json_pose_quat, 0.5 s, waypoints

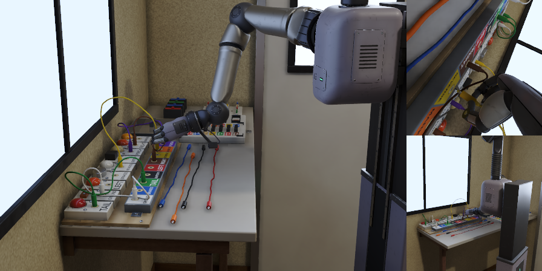R 488 -337 64, 64 -62 -46, 71 70 3, 0, tips 15 31 90, 15 50 91, 5 37 53, -8 36 47. Base. Camera 586 1248 543, -14 -95 -28, -99 15 0
{"arm": {"position": [0.488, -0.337, 0.064], "rotation": [0.486, 0.337, 0.785, -0.186], "gripper": 0.000, "thumb": [0.015, 0.031, 0.090], "index": [0.015, 0.050, 0.091], "middle": [0.005, 0.037, 0.053], "ring": [-0.008, 0.036, 0.047]}, "base": [0.000, 0.000, 0.000]}

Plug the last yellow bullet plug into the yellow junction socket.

{"arm": {"position": [0.487, -0.338, 0.054], "rotation": [0.506, 0.324, 0.772, -0.207], "thumb": [0.015, 0.039, 0.085], "index": [0.017, 0.042, 0.087]}}
